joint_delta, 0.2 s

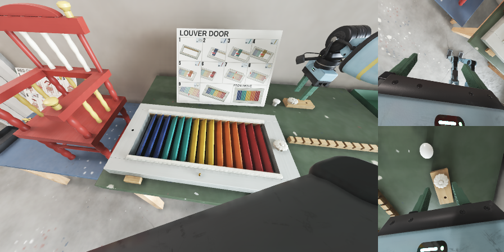R joints 121 70 -85 61 -93 94 -75, 518 -631 917, 2 0 -100, 92 -40 2, 52. L joints 147 79 -88 131 112 -107 55, 342 351 1028, 0 0 -100, 0 -100 0, 110. Torso joints 364. Base. Camera 203 -21 1259, 61 -18 -77, -28 -96 0

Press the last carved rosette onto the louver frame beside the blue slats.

R495500499501497491501500 L500500500499500500500500 B500500500
